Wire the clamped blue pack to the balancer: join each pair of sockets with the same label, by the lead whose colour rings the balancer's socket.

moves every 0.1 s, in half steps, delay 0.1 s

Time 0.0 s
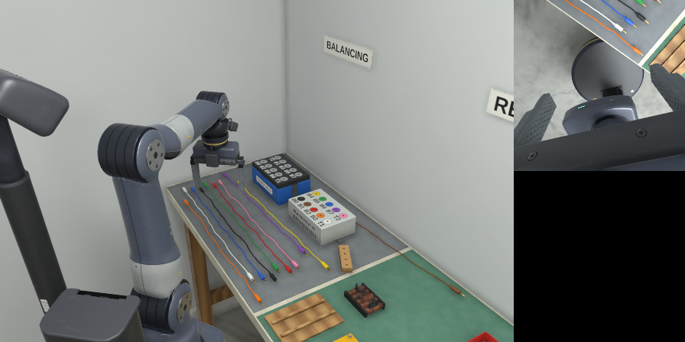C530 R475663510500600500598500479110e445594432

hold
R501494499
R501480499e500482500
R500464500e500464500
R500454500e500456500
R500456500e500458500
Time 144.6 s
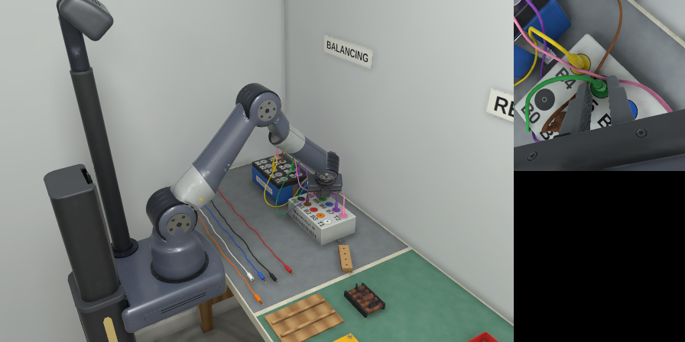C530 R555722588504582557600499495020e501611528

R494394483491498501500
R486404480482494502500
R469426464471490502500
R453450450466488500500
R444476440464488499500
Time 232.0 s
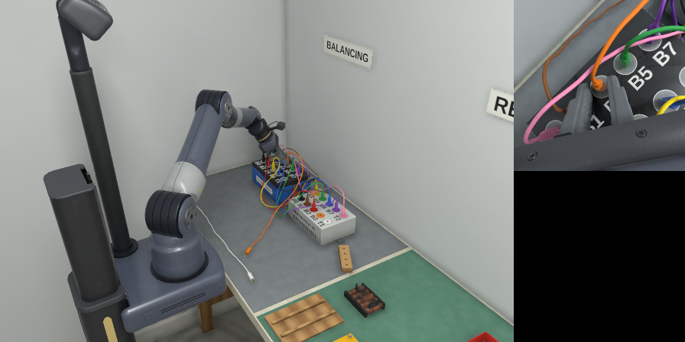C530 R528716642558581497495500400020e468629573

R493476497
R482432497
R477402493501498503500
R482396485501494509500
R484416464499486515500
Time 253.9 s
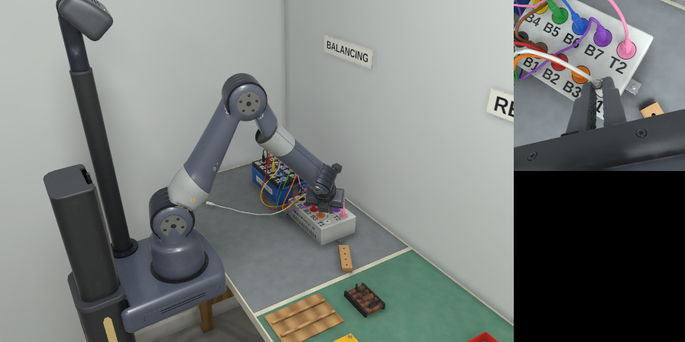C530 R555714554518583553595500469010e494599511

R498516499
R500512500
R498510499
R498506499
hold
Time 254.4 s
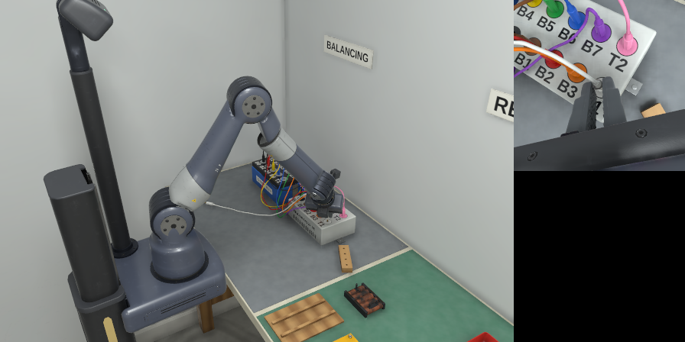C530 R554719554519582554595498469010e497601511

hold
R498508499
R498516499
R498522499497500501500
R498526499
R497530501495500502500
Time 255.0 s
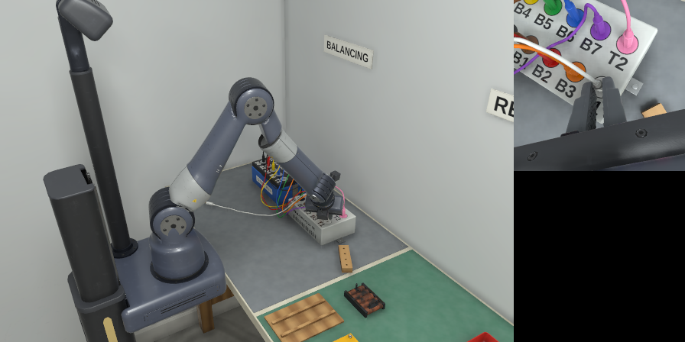C530 R554721554519582554595498469010e498602512

R499530502
R498526499
hold
hold
hold
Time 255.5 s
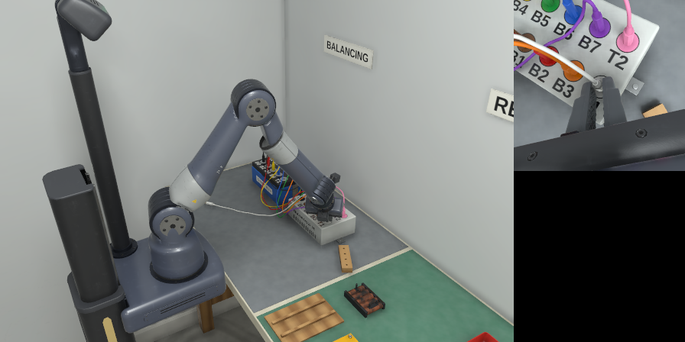C530 R554722554519582554595498469011e499604512

R498510499497500501500
R498498499500500500500
R498496499
hold
hold
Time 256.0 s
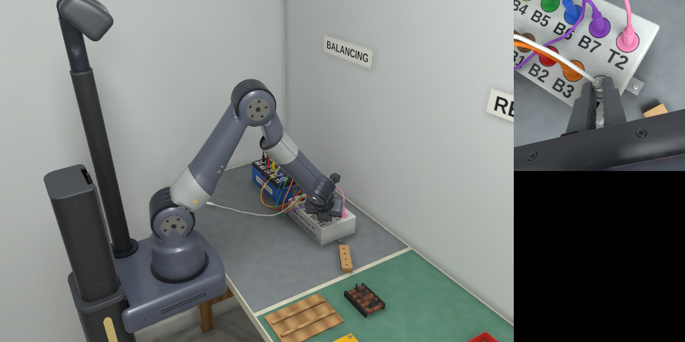C530 R554723554519582554595498469010e499604512

R498496499500500500510
hold
hold
hold
R497476492
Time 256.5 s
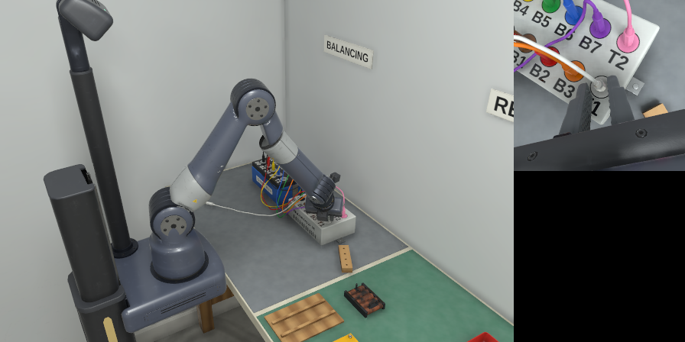C530 R554722554519582554595498469020e499603512

R494432483
R492400482499502502500
R492390488497506507500
R481406504494512515500
R463424518493520523500
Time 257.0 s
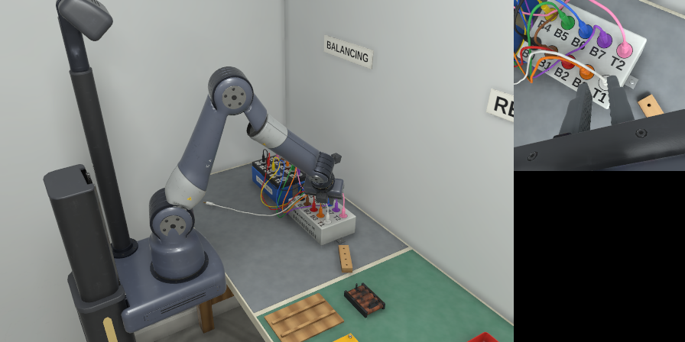C530 R553701551518583552594501466020e486594508

R445448530491524529500
R436472538490524531500
R433490541491524529500
R431498540491524529500
R431500540490524531500
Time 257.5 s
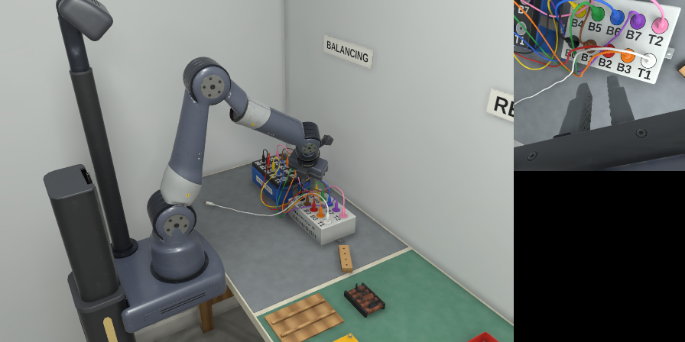C530 R539692559507590543584518448020e472588510

R434500537490524531500
R434500537491524529500
R435500535489524528500
R437502536490524531503
R440502535490524531500
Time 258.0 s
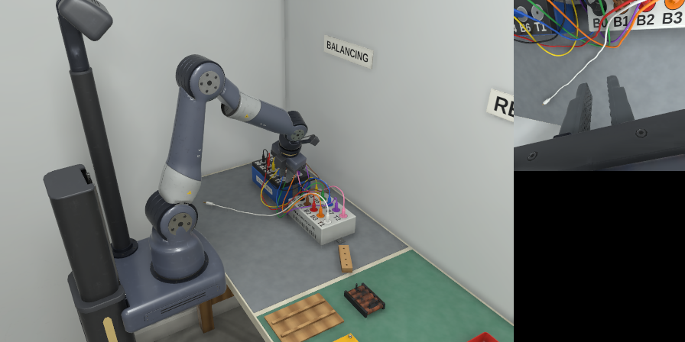C530 R520692570490594533560532427021e468587514

R440500535491524529500
R437498536491524529500
R437500536491524529500
R440504535491522529500
R440508535491522529500
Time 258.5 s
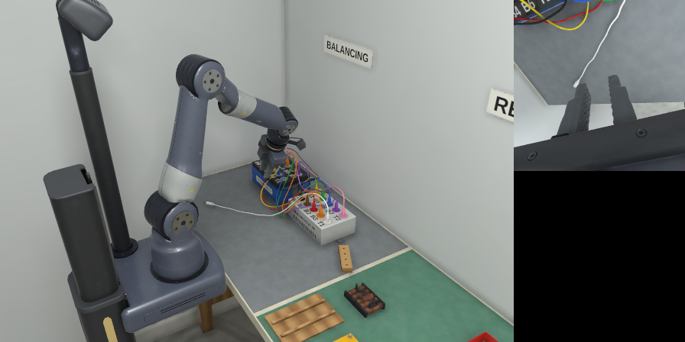C530 R503693580472591529532538413023e468588519

R441512535491524529500
R442514533491524529500
R442518533490524531500
R442522533491524529500
R445528532491524529500
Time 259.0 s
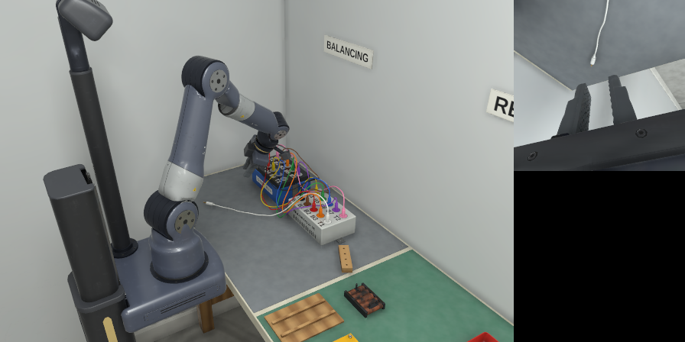C530 R487697590454584529502534406023e470591527

R447532531491524529500
R449536532489524528500
R450542530489522528500
R452550529491524529500
R461558524491524529500
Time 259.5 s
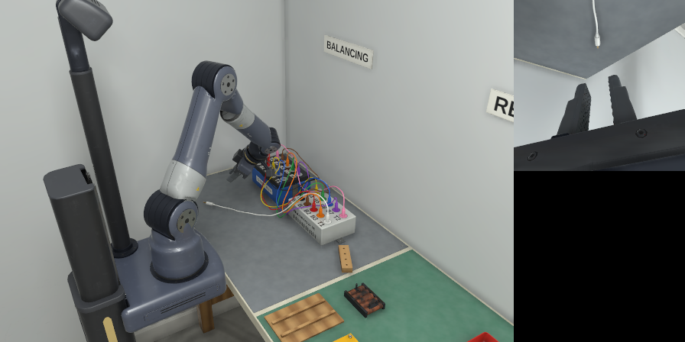C530 R473707599440573533474521406023e474598538

R468566518491524529500
R478566513492522527500
R489564506493520523500
R497554501494516517500
R499544497495512513500
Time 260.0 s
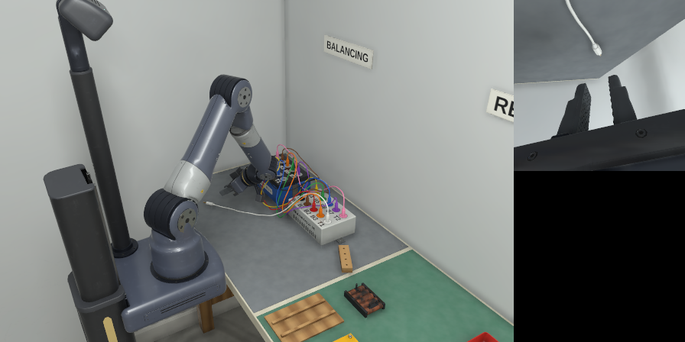C530 R467725604431560541452504413023e483612551

R499530497496508509500
hold
R501502498500502500500
hold
R499498497
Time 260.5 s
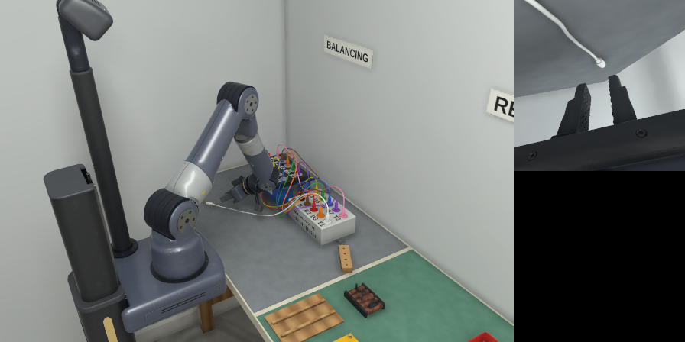C530 R467730604431558543447500415023e488618554

R482504508502496501496
R454516525502490501500
R437528536500486500495
R438532534500486500500
R454530525500490500500
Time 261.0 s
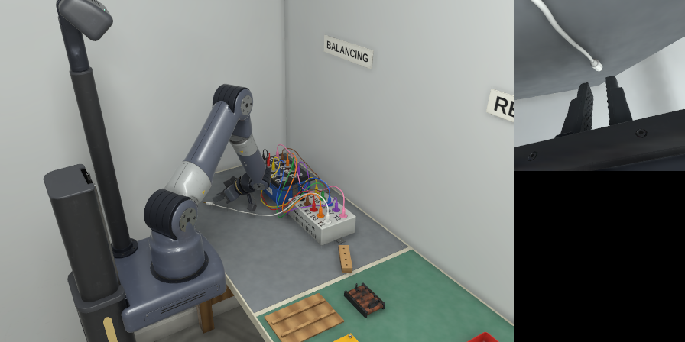C530 R457734610427557538454500411018e484621560

R473528513
R489526502
R496522499
R501516498
hold
